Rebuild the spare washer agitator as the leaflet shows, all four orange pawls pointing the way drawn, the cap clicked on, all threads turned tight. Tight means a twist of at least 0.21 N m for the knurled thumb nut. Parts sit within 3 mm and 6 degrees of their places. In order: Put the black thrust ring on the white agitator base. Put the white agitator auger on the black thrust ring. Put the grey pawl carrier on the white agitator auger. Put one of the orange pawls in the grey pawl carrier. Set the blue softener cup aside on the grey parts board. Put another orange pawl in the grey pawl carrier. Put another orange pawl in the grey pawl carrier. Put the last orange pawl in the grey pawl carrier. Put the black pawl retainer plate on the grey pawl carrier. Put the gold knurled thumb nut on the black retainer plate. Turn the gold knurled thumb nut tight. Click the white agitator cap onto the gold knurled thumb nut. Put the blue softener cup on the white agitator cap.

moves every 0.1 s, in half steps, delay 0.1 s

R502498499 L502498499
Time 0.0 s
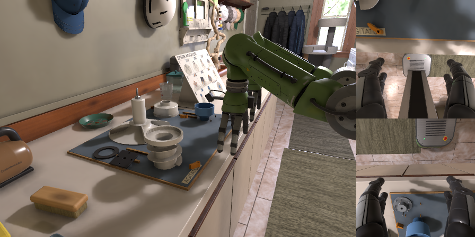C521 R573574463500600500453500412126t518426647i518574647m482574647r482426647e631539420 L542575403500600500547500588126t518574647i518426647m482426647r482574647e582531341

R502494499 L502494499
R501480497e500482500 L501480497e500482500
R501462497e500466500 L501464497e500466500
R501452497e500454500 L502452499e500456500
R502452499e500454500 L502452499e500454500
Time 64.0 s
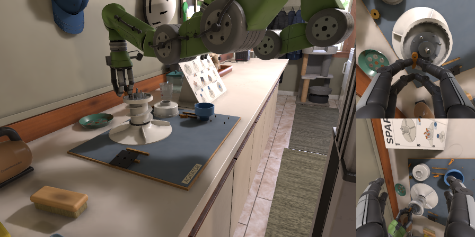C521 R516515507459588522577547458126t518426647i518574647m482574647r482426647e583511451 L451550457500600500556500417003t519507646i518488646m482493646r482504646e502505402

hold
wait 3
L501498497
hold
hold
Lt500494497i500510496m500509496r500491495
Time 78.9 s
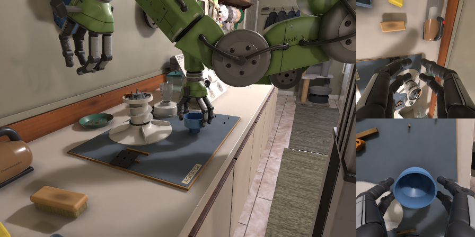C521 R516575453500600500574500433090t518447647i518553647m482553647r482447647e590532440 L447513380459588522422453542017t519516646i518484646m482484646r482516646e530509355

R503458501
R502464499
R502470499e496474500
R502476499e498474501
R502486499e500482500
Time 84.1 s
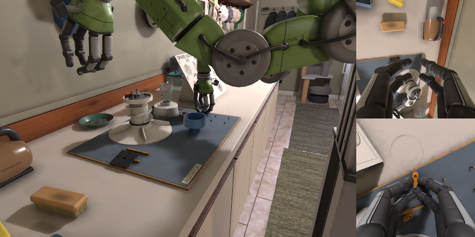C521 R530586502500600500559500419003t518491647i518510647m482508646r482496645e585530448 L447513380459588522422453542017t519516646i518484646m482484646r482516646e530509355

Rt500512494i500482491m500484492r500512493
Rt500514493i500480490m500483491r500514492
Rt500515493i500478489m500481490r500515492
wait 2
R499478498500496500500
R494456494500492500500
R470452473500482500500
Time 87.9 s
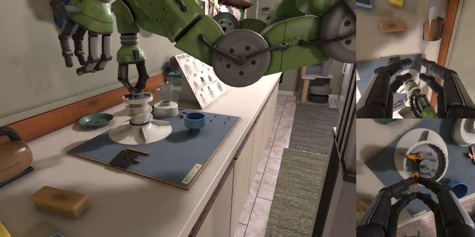C521 R463544447500600500584500554003t518491647i518510647m482507646r482496645e538497442 L447513380459588522422453542017t519516646i518484646m482484646r482516646e530509355

hold
R503500501
hold
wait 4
R505498502
hold
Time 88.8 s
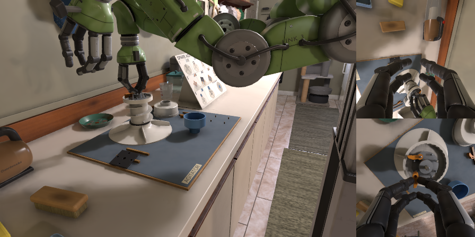C521 R463545447500600500584500554003t518491647i518510647m482507646r482496645e539498442 L447513380459588522422453542017t519516646i518484646m482484646r482516646e530509355

hold
hold
R503500501500498500500
R505502502
R505504502500498500500
R505506502
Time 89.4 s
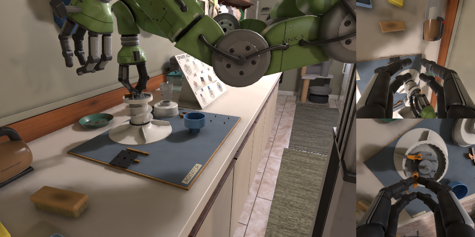C521 R463545447500600500584500554003t518491647i518510647m482507646r482496645e539498442 L447513380459588522422453542017t519516646i518484646m482484646r482516646e530509355

R505508502
R503508501
R503510501
R503508501
R504508500
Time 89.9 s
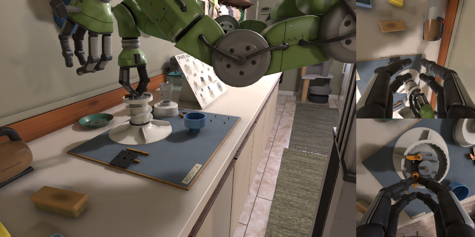C521 R463548448500600500584500555003t518491647i518510647m482507646r482496645e539499442 L447513380459588522422453542017t519516646i518484646m482484646r482516646e530509355

R504508500
R503506501
R503502501
hold
hold
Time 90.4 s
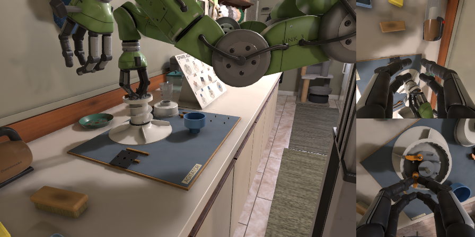C521 R463549447500600500584500555003t518491647i518510647m482507646r482496645e539500442 L447513380459588522422453542017t519516646i518484646m482484646r482516646e530509355

hold
Rt500507497i500489495m500491496r500508496
Rt500499500i500499500m500499500r500501500
Ri500501500m500501500r500499500
Rt500499500i500502500m500502500r500499500
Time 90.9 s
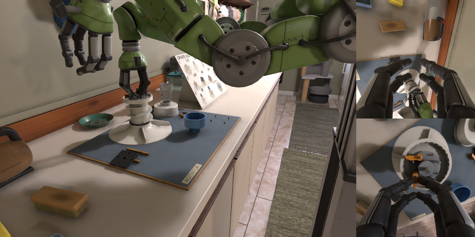C521 R463549447500600500584500555005t518489647i518510647m482508646r482495645e539500442 L447513380459588522422453542017t519516646i518484646m482484646r482516646e530509355

Rt500499499i500503500m500502499r500498499
Rt500498500i500503500m500502500r500498500
Rt500494499i500507500m500506500r500492500
Rt500495500i500504500m500506501r500491502
Rt500497500
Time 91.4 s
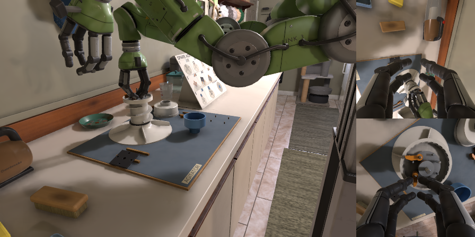C521 R463549448500600500584500555015t518485647i518515647m482512646r482490645e539500442 L447513380459588522422453542017t519516646i518484646m482484646r482516646e530509355

Rm500503500
Rm500502500r500498500
hold
hold
R503478501
R503458501
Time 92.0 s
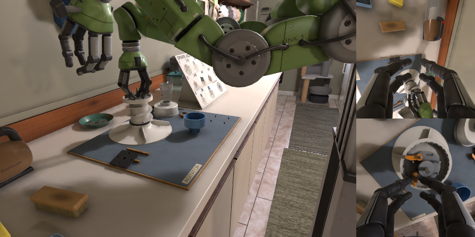C521 R463548448500600500584500555017t518483647i518517647m482516646r482484646e539500442 L447513380459588522422453542017t519516646i518484646m482484646r482516646e530509355

R503456501
R504466500
R503480501
R503492501
R503498501
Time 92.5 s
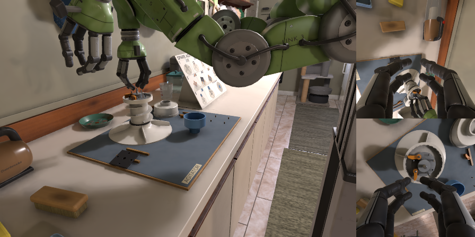C521 R463541448500600500584500555017t518483647i518517647m482516646r482484646e539495442 L447513380459588522422453542017t519516646i518484646m482484646r482516646e530509355

hold
hold
hold
R519486515500508500500t500495500i500505500m500506500r500494500
R538476532500518500500t500489500i500511500m500511500r500488500
R557482551500524500500
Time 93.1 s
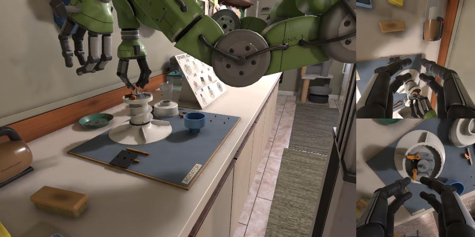C521 R465539450500600500586500551022t518480647i518519647m482519646r482481646e542495444 L447513380459588522422453542017t519516646i518484646m482484646r482516646e530509355

R571496564500526500500m500507500
R576520570500530500500
R575540568502532499500
R571556564501534497500e556538515
R564564561501534497500
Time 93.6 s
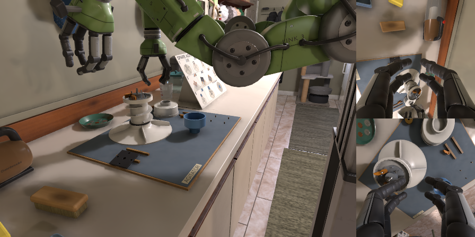C521 R484543466499600500596501527039t518472647i518527647m482528646r482472646e558503449 L447513380459588522422453542017t519516646i518484646m482484646r482516646e530509355

R563570557501534497500
R562572555502534499500
R561574554500532500500
R560570552500530500500
R552562547502526499500
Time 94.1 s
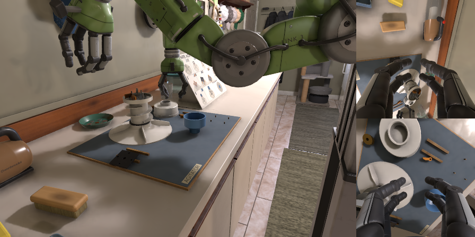C521 R499562482500600500600500496039t518472647i518527647m482528646r482472646e570516451 L447513380459588522422453542017t519516646i518484646m482484646r482516646e530509355

R542552536502522499500
R525540521502516499500
R510530506502510499500
R502518499
R502508499
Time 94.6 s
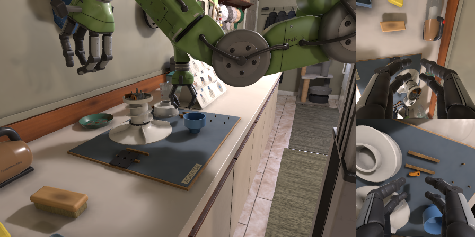C521 R507574488501600500598499480039t518472647i518527647m482528646r482472646e573521451 L447513380459588522422453542017t519516646i518484646m482484646r482516646e530509355

hold
R502500499
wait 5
R501498497
hold
hold
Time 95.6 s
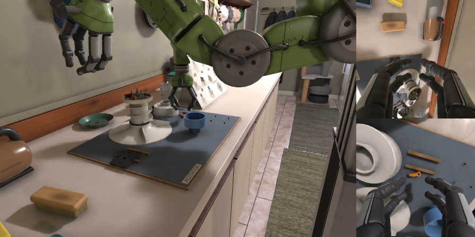C521 R506575488500600500598500480039t518472647i518527647m482528646r482472646e573521451 L447513380459588522422453542017t519516646i518484646m482484646r482516646e530509355

hold
R500506500498512501500
R497512499499522503500
R497520499501516502500
R499526498500506500500
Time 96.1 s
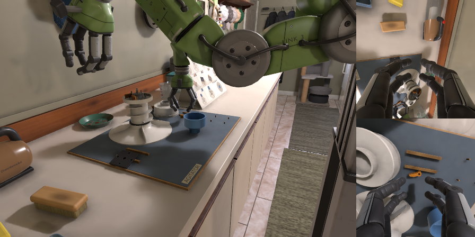C521 R506578488500600500595500470039t518472647i518527647m482528646r482472646e573523451 L447513380459588522422453542017t519516646i518484646m482484646r482516646e530509355

R502532499
R502534499
R502526499
R502516499
R504510498
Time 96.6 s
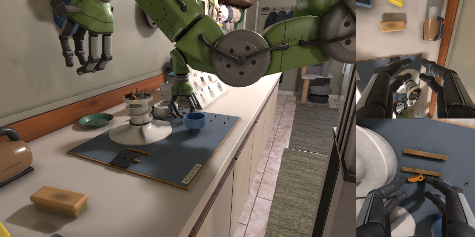C521 R506585488500600500595500470039t518472647i518527647m482528646r482472646e573526451 L447513380459588522422453542017t519516646i518484646m482484646r482516646e530509355

R503506501
hold
R502500499
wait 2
Rt500503500i500497500m500497500r500502500
Rt500506500i500494500m500492500r500508500
Rm500495500r500510500
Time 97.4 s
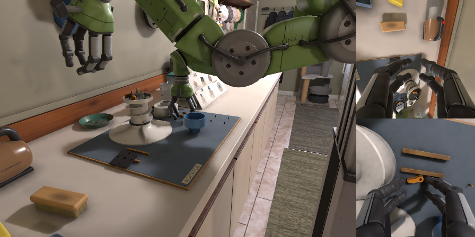C521 R506586488500600500595500470036t518474647i518526647m482527646r482473646e573526451 L447513380459588522422453542017t519516646i518484646m482484646r482516646e530509355

Rt500506500i500494500m500495500r500505500
Rt500501499i500498499m500498500
Rt500506498i500491497m500493498r500506498
Rt500511496i500483494m500486495r500513495
Rt500516495i500478492m500482493r500518493
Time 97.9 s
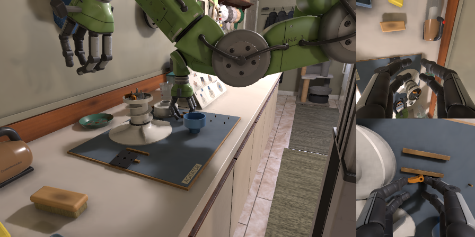C521 R506586488500600500595500470029t518477647i518523647m482518646r482482646e573526451 L447513380459588522422453542017t519516646i518484646m482484646r482516646e530509355

hold
Rt500516494i500478492m500492497
hold
Rt500511496i500484495m500501501r500499501
Rt500507498i500489497m500506503r500494503
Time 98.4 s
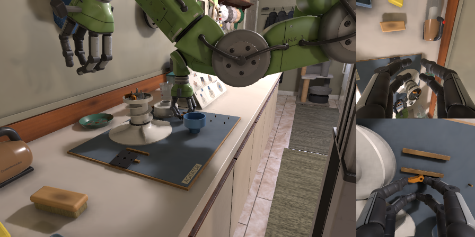C521 R506586488500600500595500470027t518479646i518522646m482506641r482494641e573526451 L447513380459588522422453542017t519516646i518484646m482484646r482516646e530509355

R502496499500498500500
R503480494500486500500
R507468487500474500500
R510478476500458500500
R514498467500446500500
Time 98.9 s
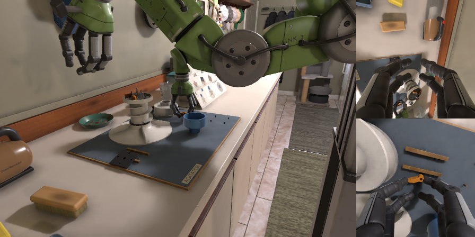C521 R506582486500600500599500483028t518478647i518522647m482512644r482488644e575524449 L447513380459588522422453542017t519516646i518484646m482484646r482516646e530509355

R512508471500446500500t500509497m500499499r500501499
R507508480500452500500t500510497i500486496m500497499r500503499
R505504488500472500500t500512496i500484495m500495498r500505498
R503504494t500513496i500482494m500494498r500506498
R503506496t500514496i500481494m500494498r500506498
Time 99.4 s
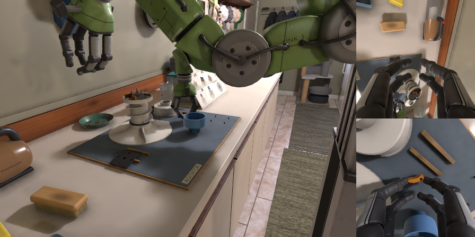C521 R508584480500600500598500521028t518478647i518522647m482509643r482491643e578524447 L447513380459588522422453542017t519516646i518484646m482484646r482516646e530509355

R502508499498500501500t500511497i500484495m500499500r500501500
R503508501t500507498i500489497m500505502r500495502
R503506501500500500500i500490497m500506502r500494502
Rt500506498m500506502r500494502
R502502499
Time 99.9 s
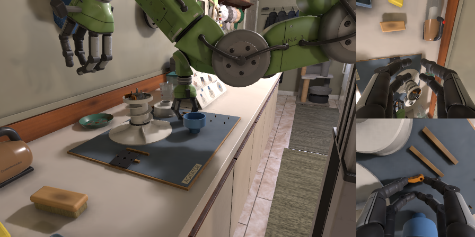C521 R508586480500600500598500522028t518478647i518523647m482511644r482489644e578525447 L447513380459588522422453542017t519516646i518484646m482484646r482516646e530509355

Rt500507498i500489497m500501500r500499500
Rt500508497m500499499r500501499
hold
hold
Rt500504499i500494499
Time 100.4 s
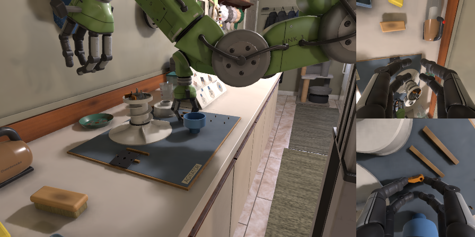C521 R508586480500600500598500522028t518478647i518523647m482512644r482488644e578525447 L447513380459588522422453542017t519516646i518484646m482484646r482516646e530509355

Rt500500501i500499500m500501500r500499500
Rt500499501i500501500m500502501r500498501
Rt500498500i500502500m500503501r500497501
Rt500498499m500503500r500497500
Rt500497499i500503499m500504500r500496500
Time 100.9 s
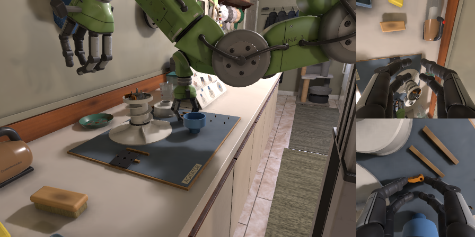C521 R508586480500600500598500521033t518476648i518525647m482514644r482486644e578525447 L447513380459588522422453542017t519516646i518484646m482484646r482516646e530509355

Rt500496499i500505499m500510501r500490501
Rt500497500i500503500m500511502r500489502
Rm500509502r500491502
Rm500506501r500494501
Rr500497501
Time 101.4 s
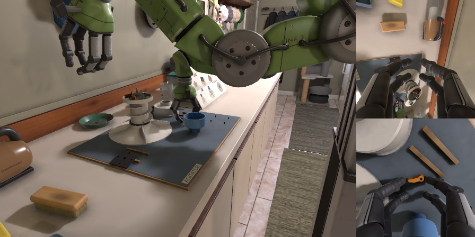C521 R508586480500600500598500521041t518472647i518529647m482526646r482475646e578525447 L447513380459588522422453542017t519516646i518484646m482484646r482516646e530509355

hold
hold
R502484499500508500500
R502470499500518500500
R498468501500536500500
R493476504500554500500
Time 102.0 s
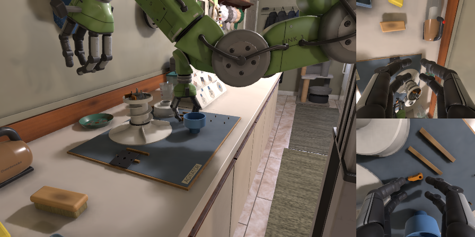C521 R508582480500600500599500512041t518472647i518528647m482528646r482472647e578524447 L447513380459588522422453542017t519516646i518484646m482484646r482516646e530509355

R489480506500566500500
R489482506500572500500
R489482506502574499500
R491486505502576499500
R493486504500574500500
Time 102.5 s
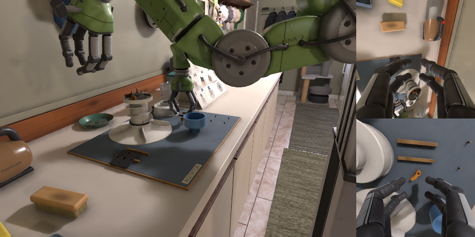C521 R505577482500600500587500450041t518472647i518528647m482528646r482472647e574525449 L447513380459588522422453542017t519516646i518484646m482484646r482516646e530509355

R495488503500570500500
R496490502500562500500e491496505
R496494502500552500500
R500496500500530500500
R502498499500510500500
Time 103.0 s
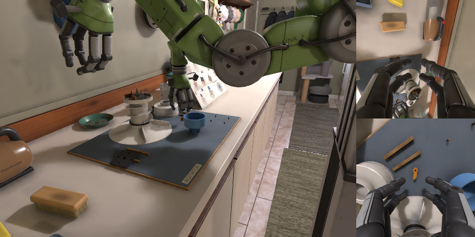C521 R503575483500600500546500411041t518472647i518528647m482528646r482472647e572525450 L447513380459588522422453542017t519516646i518484646m482484646r482516646e530509355

hold
hold
R500504500500504500500t500506500i500494500m500496501r500505500
R498512501500508500500
R498520501498506501500t500506500i500494500m500496500r500505500
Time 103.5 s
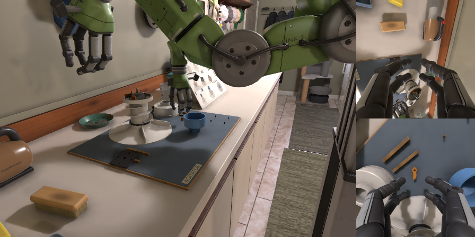C521 R503576483501600500542500409035t518475647i518526647m482526647r482474647e572525450 L447513380459588522422453542017t519516646i518484646m482484646r482516646e530509355

R500526500t500505500i500494500m500494500r500505500
R503532501t500502499i500496499m500496499r500503499
R504536500501500502500t500507498i500490497m500490497r500509497
R504528498t500501500i500498500m500498500r500501500
R502518499t500505499i500493498m500493498r500507498
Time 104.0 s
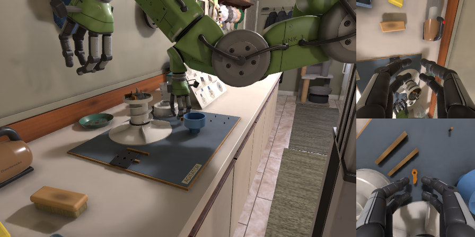C521 R503584483500600499541499409018t518483646i518516645m482518645r482483645e572529449 L447513380459588522422453542017t519516646i518484646m482484646r482516646e530509355

R500508500t500498501i500503501m500502501r500498501
R502506499i500503501m500502501r500498501
hold
hold
hold
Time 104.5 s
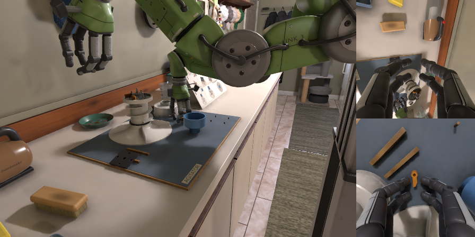C521 R503586483500600500541500409021t518481647i518518647m482519646r482481646e572529449 L447513380459588522422453542017t519516646i518484646m482484646r482516646e530509355

Rt500505500i500495500m500495500r500504500
hold
Rt500505500i500495500m500495500r500504500
Rt500505500i500495500m500495500r500504500
Rt500505500i500495500m500495500r500504500
Rt500505500i500495500m500495500r500504500
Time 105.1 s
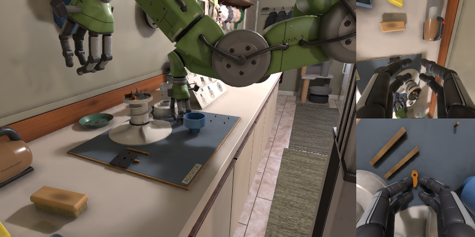C521 R503586483500600500541500409007t518489647i518512647m482512647r482487646e572529449 L447513380459588522422453542017t519516646i518484646m482484646r482516646e530509355

Rt501500500i500499500m500495500r500504500
Rm500495500r500504500
Rt500500499m500495500r500504500
Rr500505500
Rr500505500
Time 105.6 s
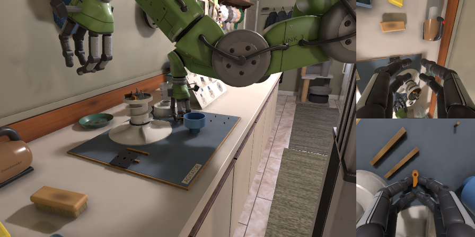C521 R503586483500600500541500409007t518489647i518512647m482506647r482492647e572529449 L447513380459588522422453542017t519516646i518484646m482484646r482516646e530509355

Rt500505498i500491496m500493496r500506497
Rt500510496i500484493m500485492r500513493
Rt500514493i500479489m500480488r500518489
Ri500480490
Rt500514494i500481491m500481490
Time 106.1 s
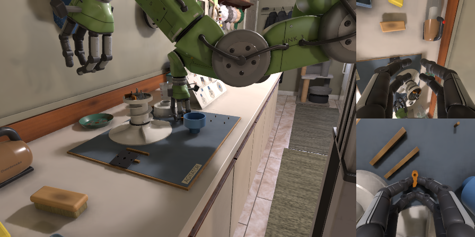C521 R503586483500600500541500409003t518490646i518509646m482504646r482494646e572529449 L447513380459588522422453542017t519516646i518484646m482484646r482516646e530509355

Rt500513494r500517491
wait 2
R502478499500506500500
R497454499500512500500
R478436493500526500500
R457428487500540500500
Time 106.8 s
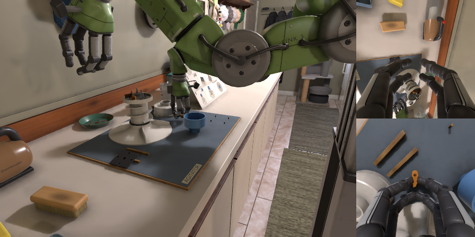C521 R502580483500600500534500406003t518490646i518509646m482504646r482494646e570527450 L447513380459588522422453542017t519516646i518484646m482484646r482516646e530509355

R444422485499548498500
R443420483499554498500
R443418483500558500500
R443418483500562500500
R443420483500562500500e439438508
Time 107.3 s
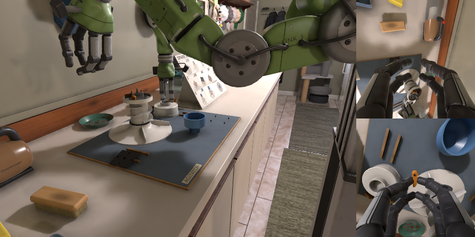C521 R487559479500600500486500401003t518490646i518509646m482504646r482494646e555516453 L447513380459588522422453542017t519516646i518484646m482484646r482516646e530509355

R440422482500562500500e439426505
R435430480500562500500e438428504
R432440480500560500500e436442503
R436460482501554502500e438462504
R444480485499548503500
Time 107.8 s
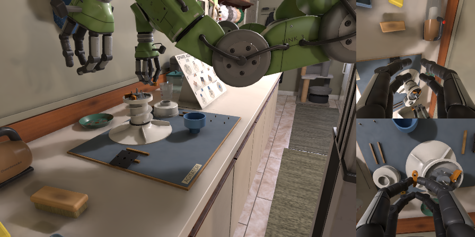C521 R469541474501600500434501425003t518490646i518509646m482504646r482494646e538499454 L447513380458588522422453542017t519516646i518484646m482484646r482516646e530509355

R463500490499536503500
R484510495501524502500
R496512497501512502500
R502506499
R503506501
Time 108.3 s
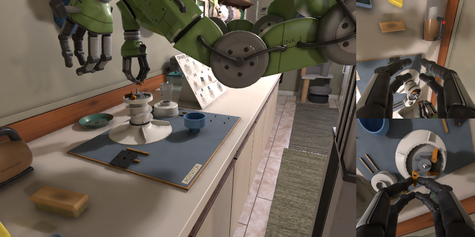C521 R461542471501600500418501443003t518490646i518509646m482504646r482494646e533500454 L447513380459588522422453542017t519516646i518484646m482484646r482516646e530509355

R503506501
R503508501
R503508501i499481491
R504506500i499481491
R504502500i499481491
